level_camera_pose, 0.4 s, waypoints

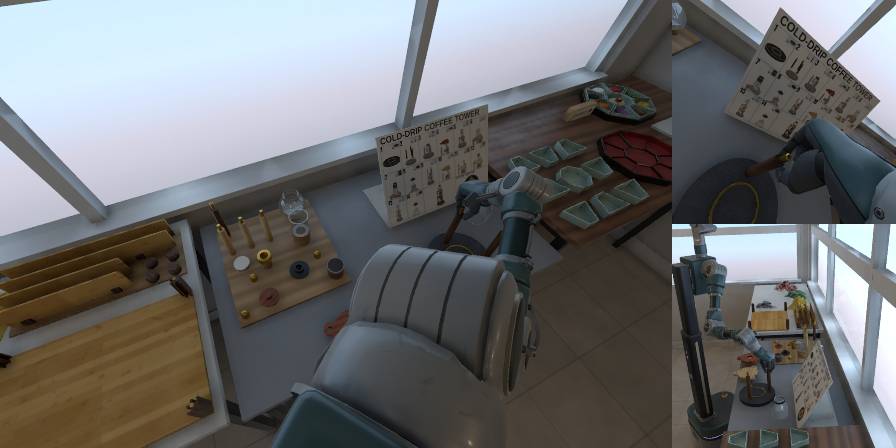R 348 640 519, 0 100 -1, -25 1 97, 3, tips 11 35 124, 15 60 125, 7 45 70, -10 41 62, -22 41 55. Base. Head -61 53. Camera 804, 0 80 60, 100 0 0
R587660380500600499475501597003t500500500i500500500m500500500r500500500l500500500 B500500500 E500500

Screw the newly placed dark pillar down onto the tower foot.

R586660379500600498475502597014t506492501i499506500 B500500501 E501500
